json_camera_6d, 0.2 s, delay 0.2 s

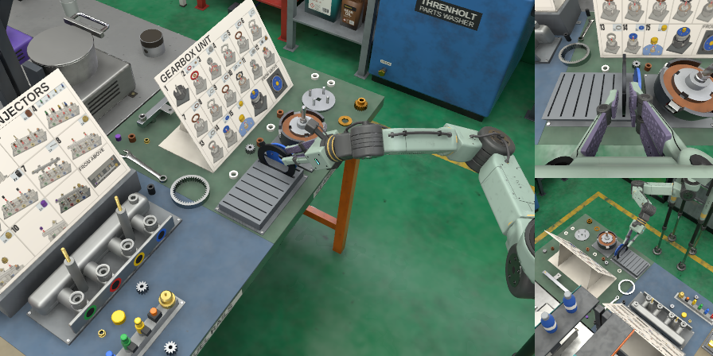R 61 -52 1400, -63 11 77, 54 -65 54, 17. Base. Camera 1143, -1 -64 -77
{"arm": {"position": [0.061, -0.052, 1.400], "rotation": [-0.554, -0.753, -0.355, 0.539, -0.650, 0.536], "gripper": 0.017}, "base": [0.000, 0.000, 0.000]}

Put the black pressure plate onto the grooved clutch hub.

{"arm": {"position": [0.061, -0.053, 1.400], "rotation": [-0.553, -0.753, -0.357, 0.539, -0.650, 0.536], "gripper": 0.000}, "base": [0.000, 0.000, 0.000]}
